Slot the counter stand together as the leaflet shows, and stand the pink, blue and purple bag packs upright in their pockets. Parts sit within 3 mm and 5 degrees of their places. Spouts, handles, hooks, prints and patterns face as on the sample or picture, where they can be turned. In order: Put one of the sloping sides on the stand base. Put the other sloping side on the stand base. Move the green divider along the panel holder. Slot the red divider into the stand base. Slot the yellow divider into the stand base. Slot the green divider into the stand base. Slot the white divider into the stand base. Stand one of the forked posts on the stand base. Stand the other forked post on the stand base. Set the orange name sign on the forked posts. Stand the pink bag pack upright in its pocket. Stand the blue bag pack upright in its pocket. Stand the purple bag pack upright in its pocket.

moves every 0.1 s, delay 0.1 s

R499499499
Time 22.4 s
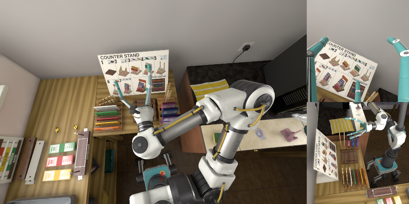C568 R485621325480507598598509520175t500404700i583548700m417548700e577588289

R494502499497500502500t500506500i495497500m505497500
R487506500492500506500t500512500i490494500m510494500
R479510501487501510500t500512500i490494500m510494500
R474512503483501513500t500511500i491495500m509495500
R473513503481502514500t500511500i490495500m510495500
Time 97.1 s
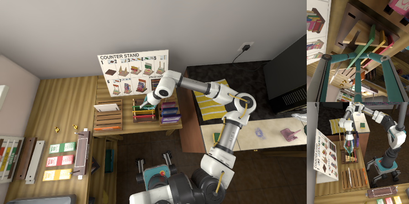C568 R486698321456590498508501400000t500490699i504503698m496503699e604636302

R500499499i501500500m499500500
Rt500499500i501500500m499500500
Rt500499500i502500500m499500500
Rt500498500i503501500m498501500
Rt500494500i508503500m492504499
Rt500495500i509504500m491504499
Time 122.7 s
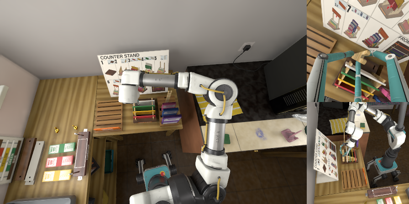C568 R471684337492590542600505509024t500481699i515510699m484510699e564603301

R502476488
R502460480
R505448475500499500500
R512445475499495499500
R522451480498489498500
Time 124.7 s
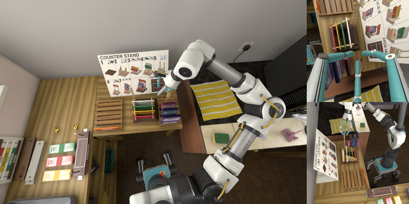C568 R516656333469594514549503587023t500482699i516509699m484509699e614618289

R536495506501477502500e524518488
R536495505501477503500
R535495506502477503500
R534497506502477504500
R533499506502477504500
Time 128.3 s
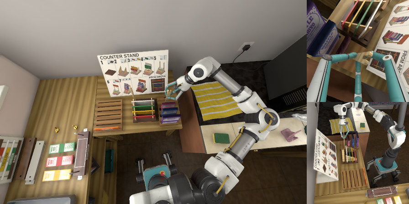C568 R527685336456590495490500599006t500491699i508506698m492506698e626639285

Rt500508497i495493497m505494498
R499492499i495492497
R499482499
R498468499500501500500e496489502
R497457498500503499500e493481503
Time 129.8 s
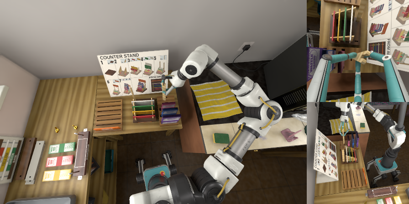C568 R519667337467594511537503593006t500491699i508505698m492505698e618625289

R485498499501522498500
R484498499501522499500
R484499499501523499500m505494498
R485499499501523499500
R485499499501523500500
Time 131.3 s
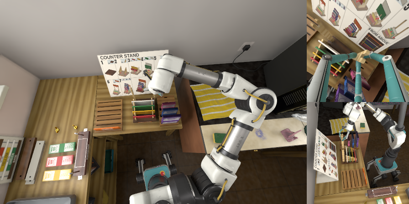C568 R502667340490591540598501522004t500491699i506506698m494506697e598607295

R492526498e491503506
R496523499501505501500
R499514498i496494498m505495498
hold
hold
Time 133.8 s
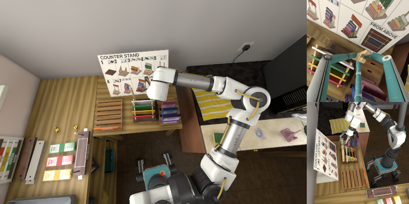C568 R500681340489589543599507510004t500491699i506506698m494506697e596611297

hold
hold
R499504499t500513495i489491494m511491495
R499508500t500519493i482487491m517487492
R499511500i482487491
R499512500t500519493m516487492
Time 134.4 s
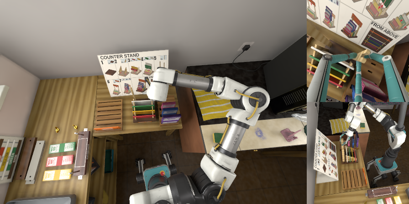C568 R500682340489589544599508510002t500492699i505506697m496506697e596611298

R499510499500500499500
Rm516487491
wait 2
R500502499
hold
R500501499
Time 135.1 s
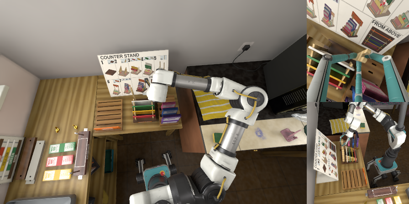C568 R500685341490589544599507510002t500492698i505506697m496506697e596612299

R499500498
R499499498t500509496i491493496m508493496
Rt500499500i500500501m501500500
R499499498i501500500m499500500
Rt500499500i501501500m499501500
Rt500499500i502501500m498501500
Rt500498500i502501500m498501500
Rt500493500i507502500m492502501
Ri507502501m492502502
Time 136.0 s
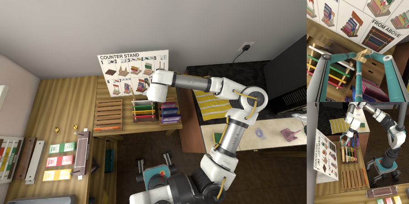C568 R500685340490589543599507510008t500489699i508507698m493508697e596612298

Rt500498500i503500501m496500501
R500493496t500501501i501499501m499499501
R501484491
R503469484e507487490
R504456478e508481486
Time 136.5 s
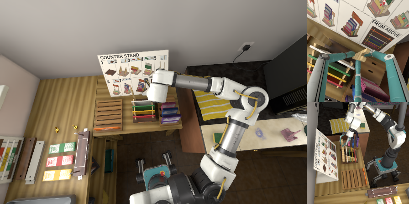C568 R501682338490589543599507510018t500484700i514508699m487508699e597610297

R501450472499502502500
R496452469498505504500
R487466469495509507500
R478484472493513510500
R472499476491516512500
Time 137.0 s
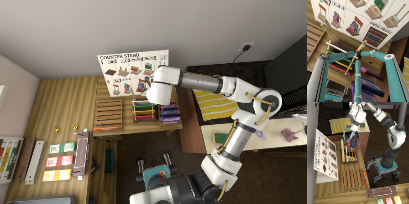C568 R500665328488590542599511505018t500484700i514508699m487508699e597603292

R469508479490518513500
R468512481489518513500e485503509
R468513481489518513500
R468513481489518513500
R468513480489518512500
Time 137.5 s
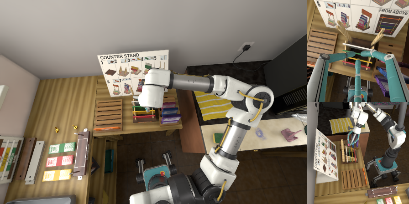C568 R486668318480593532593529475018t500484700i514508699m487508699e589603296

R468513480488518512500
R468513481488518511500
R468514481488518511500
R468514481488518511500e485508509
R468513480487518510500e483507508
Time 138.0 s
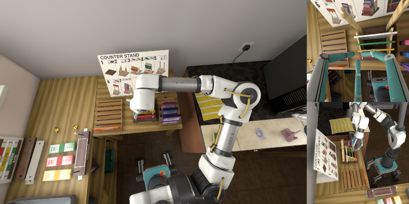C568 R474674311473593523579535449018t500484700i514508699m487508699e582605299

R468513481487518510500e482508508
R468514481486518509500e481510509
R468514481486518509500e483512510
R468513480486518509500e483511509
R468514480486517508500e482512508
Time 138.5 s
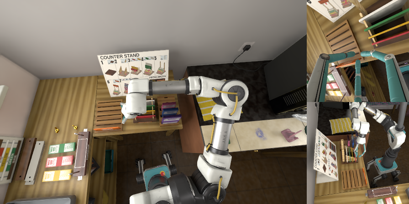C568 R461680302465593513557532424018t500484700i514508699m487508699e574607302

R468514481485517508500e483512508
R468514481484517508500
R468513481484518507500
R468514481484518506500
R467518481485517506500
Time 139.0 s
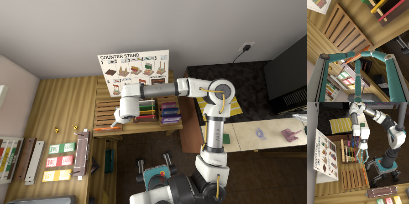C568 R446686292456590502530517406018t500484700i514508699m487508699e563611305

R465522481485516506500
R468525485488512505500
R473524489492508503500
R482519493
hold
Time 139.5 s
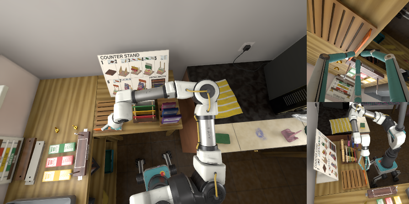C568 R434695286451587495512501401018t500484700i514508699m487508699e555617307

hold
hold
R500500499500500500500
hold
hold
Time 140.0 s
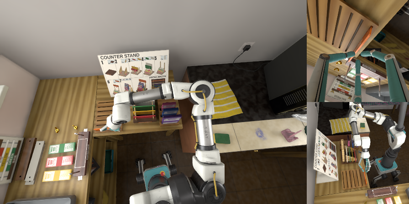C568 R432697285450587495510500401018t500484700i514508699m487508699e553618308

R499500499
R495507499
R490515498
R486521498
R485522498
R487521498
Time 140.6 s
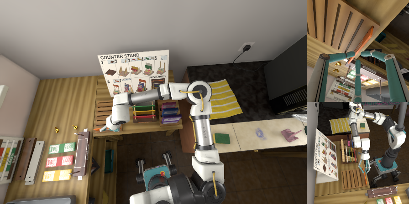C568 R429701285450587495510500401018t500484700i514508699m487508699e550620308

R490518498t500504499i498499500m502499500
Rt500506499i496498500m503498500
Rt500505500m503498500
Rt500504500i496498500m503498500
R499499499t500499500i496498500m504498500
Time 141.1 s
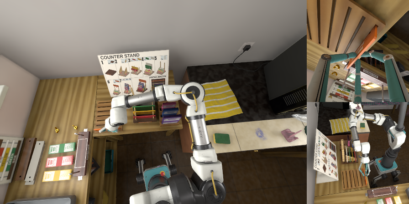C568 R426708285450587495510500401011t500489699i511507699m489507699e546623309

Rt500498500i501500500m504497500
Rm504497500
Rm504497500
Rt500506498i493496498m506496497
Rt500515494i481489492m516490492
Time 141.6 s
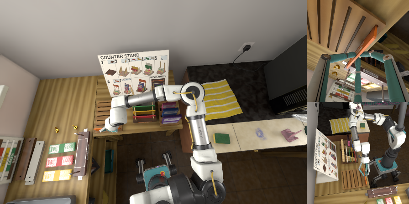C568 R426708285450587495510500401009t500487700i511506699m494504700e546623309

Rt500523490i472484486m525484486
R499493499t500524490i475484487m526483485
R499482498m526482485
R501466500m525482485e507485496
R503453501i477483487
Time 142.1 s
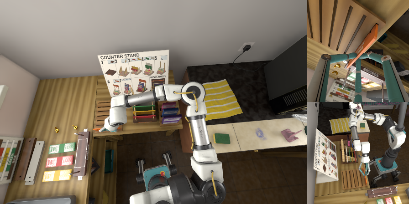C568 R426705285450587495510500401001t500491698i504504698m496504698e546623308

R507444505m525481485
R512441509
R518441515
R525443521
R532448526
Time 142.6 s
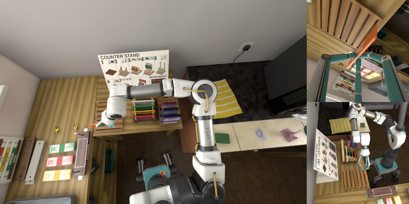C568 R430682289450587495510500401001t500491698i504504698m496504698e553614306

R538454532t500522491i477483487m524480485
R543459536
R547464539499500500500
R549467541
R550468542i478482487m523480485e541503494
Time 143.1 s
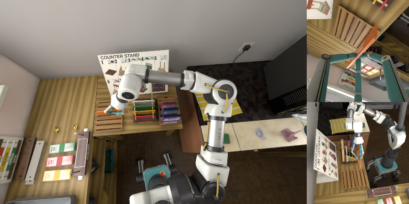C568 R447665304450586495510499400001t500491698i504503697m496503698e570612305

R550469541500501499500e536502493
R550469541e534503492
R549468541e530504492
R549469542m523479485e525504493
R549469542500500500500e522501494
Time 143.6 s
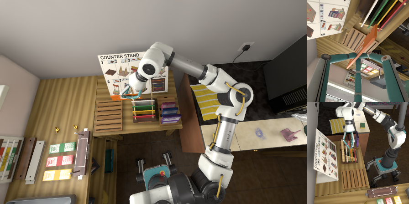C568 R468652323450587495509499400000t500490698i504503697m496503698e585613303

R549469541
R541479533500501500500
R528497523
R514509511i479482488m522479486
R505509504
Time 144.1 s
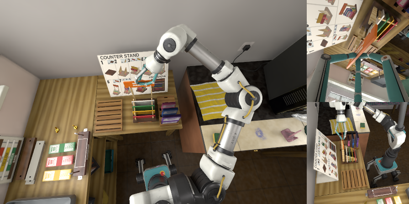C568 R485644337450586494508499400000t500490698i504503697m496503698e593614300

hold
hold
hold
R498503498501499499500
R498507497
R498509497i480482488m521478486
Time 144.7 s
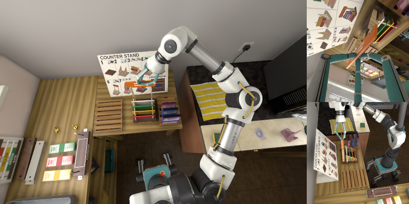C568 R485647338450587495509499400000t500490698i504503697m496503698e594616300

R499508498501500500500
R499507499
R499508499
R499510499
R499511499i481482489
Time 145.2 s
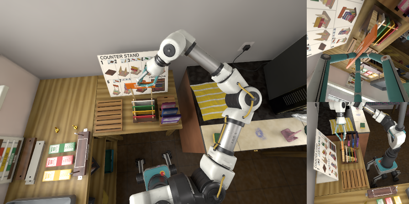C568 R485651338451587496509500400000t500490698i504503697m496502698e595618300

R499511498
R499511498
R499509498
R499507499
R499507499
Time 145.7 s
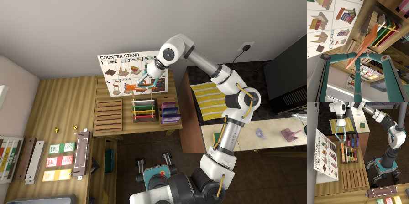C568 R485655338450587496509500400001t500489698i504502697m496502698e596619301

R499507499i483482489m521478486
hold
hold
hold
hold
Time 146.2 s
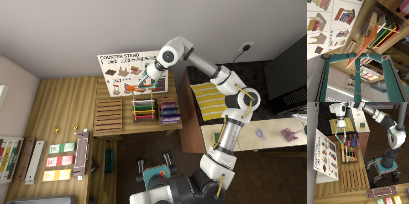C568 R485658338451587495509500400001t500489698i504502697m496502698e596621301

R500502498
R500506498i483482489m520478486
R500509498
R500509499
R499506499501500500500i475486486m527485485
hold
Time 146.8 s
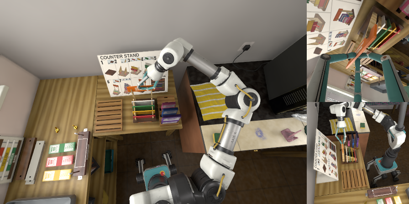C568 R485660338450587496509500400001t500489698i504502697m496502698e597622301

hold
hold
R500502500
R500500500500500500500t500517494i481488491m520488490
R500499500t500506498i494496497m507496497
R500499499t500499500i501500500m499500500
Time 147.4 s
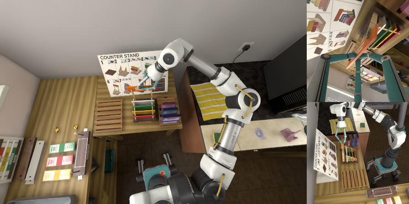C568 R485660338450586497509501400000t500490698i504503697m496503698e598622301

Rt500499500i501500500m499500500
Rt500498500i501500500m499500500
Rt500498500i502500500m499500500
Rt500496500i504501500m497501500
Rt500497500i504501500
Rt500500499i502501500
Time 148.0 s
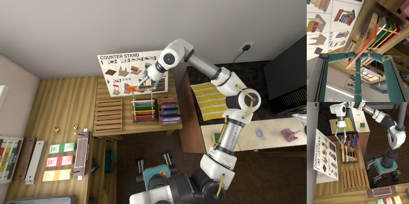C568 R485660338450586497509501400008t500485698i507505698m493505699e598622301

R502494499t500497500i506504500m493504500
R506485499t500493501i510506501m489506500
R516475498i510505502m491505501
R529467497t500496501m495503501e515489489
R542471493500500499500e525495485
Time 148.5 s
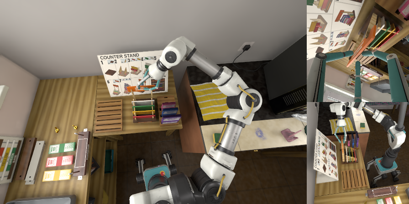C568 R489655338450586497509501400031t500478699i519511699m481511699e600620299

R552484488500500498500e535502480
R556501484m499500500e542511478
R557514481500499497500t500499500
R556522479i501500500
R555527479499499497500
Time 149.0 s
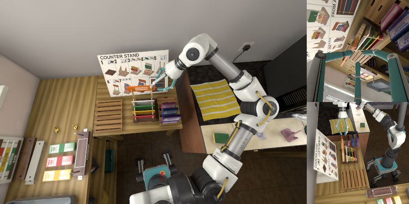C568 R508651334451587497509501400033t500477699i520512700m480512700e613621292

R554528479499499497500
R553529479499499496500
R544534480
R531541483
R516542487499500498500e519517481
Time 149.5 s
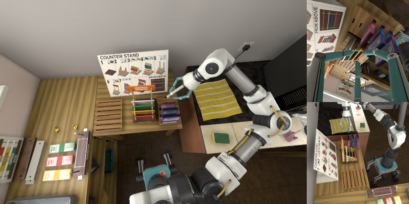C568 R531664326455589496510501400034t500476699i521512700m479512700e630632279

R503537491
R496525495
R495513497
hold
hold
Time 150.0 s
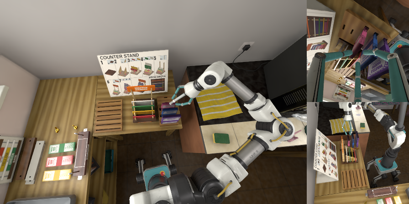C568 R534678323456590495510499400034t500476699i521512700m479512700e635636275

hold
R494507499
R490516499501499500500
R487523499
R487524499
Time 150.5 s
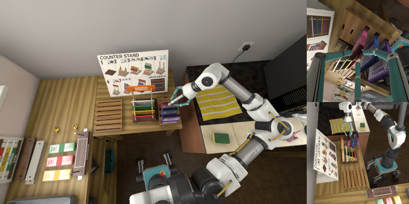C568 R532682323456590495510500401034t500476699i521512700m479512700e634637275

R489521499
R491518499t500502500i497499500m503499500
R494510498t500508500i492496500m508496500
Rt500511500i489494500m510494500
Rt500501500i498499499m502499499
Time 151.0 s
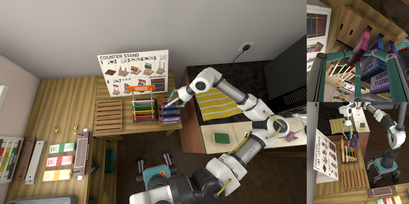C568 R529689322456590495511500401025t500481700i516510700m484510700e633639277

R499499499t500507498i492494497m508495497
Rt500508498i492494497m509494497
hold
hold
hold
R499489499
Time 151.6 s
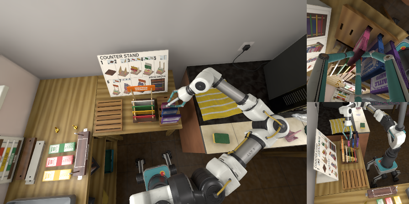C568 R528690323456590495511500401016t500483700i511508699m489508699e633639277

R499477499
R499462499
R498451498
R496445497e491480506
R493443497e489477507
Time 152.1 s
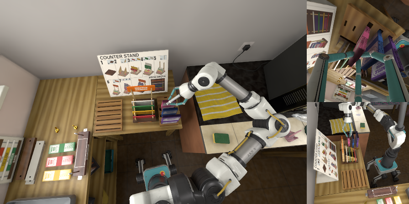C568 R528678323456590496511500401015t500483700i510507699m490508699e632636278

R488442495
R482443493i495496498
R472447490500501500500
R463452488501501500500m505495498
R453462485501502500500t500507498
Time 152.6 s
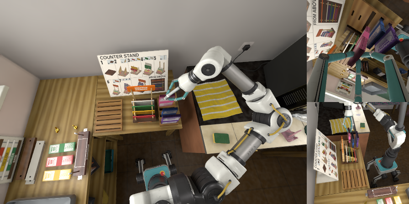C568 R520653320456590496510500401015t500483700i510508699m490508699e623624284

R445473482e468475518
R440485481501502500500e467476517
R439495480
R444509481501502500500
R452523484
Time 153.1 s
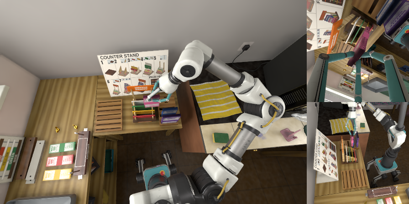C568 R499647314457590498508501400014t500484699i510508699m490507699e611615291

R465535488501501501500
R477541492
R488539495
R495532497
R498519498
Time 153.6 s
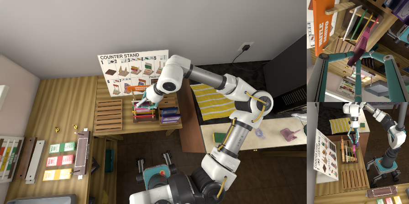C568 R487662311456590499507502400014t500484699i510508699m490507699e604617296

hold
hold
hold
hold
R501501496
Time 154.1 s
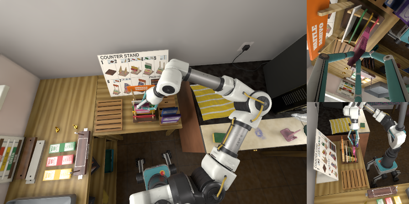C568 R487666310456590499507502400014t500484699i510508699m490507699e605619297

R502503493499500501500
R502507493e507505498
R501511496e507506498
R500513501
R499513504
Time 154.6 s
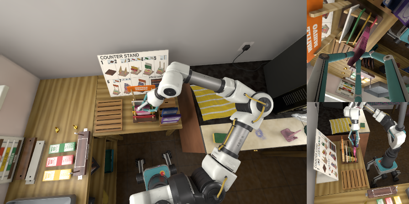C568 R488668309455589498507501400014t500484699i510508699m490507699e606620296

R499512504
R499511503
R499512501
R499513498
R500517496
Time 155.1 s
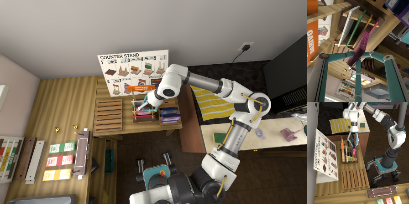C568 R487674310455589498507501400014t500484699i510508699m490507699e606622297

R500520496
R500519496
R499515497
R499509498
hold
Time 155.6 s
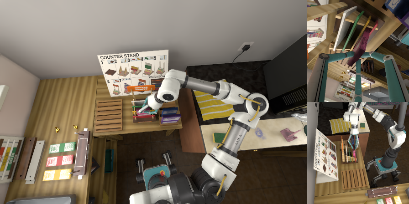C568 R488682309455589498507501400014t500484699i510508699m490507699e607626297

hold
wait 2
R499501499
R499504499
R499505499
R499505499t500506498
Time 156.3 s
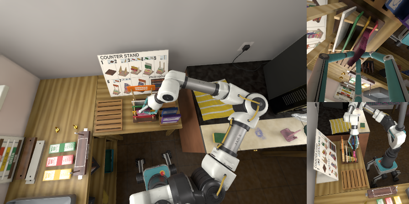C568 R488683310455589498507501400014t500484699i510508699m490507699e607626297

Rt500503499i499497499m502497499
R499500498t500498500i505501500m496501500
Rt500495500i509503501m492503501
Rt500495500i509503501m491503501
Rt500497500
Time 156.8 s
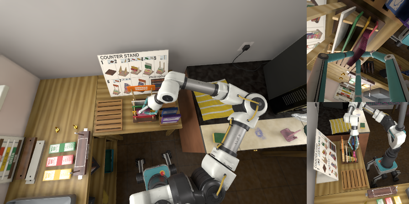C568 R487685309455589498507501400025t500480699i516509699m485509700e608627298

Rm498501500
hold
hold
R504490499t500499500i501501500m499501500
R509480499
R519466500e515491487
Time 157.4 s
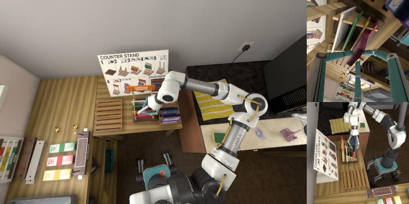C568 R488683309455589498507501400032t500477699i520511700m481511700e608627297

R529458500500499500500
R540456500
R548460500
R555470500499499499500
R560480501
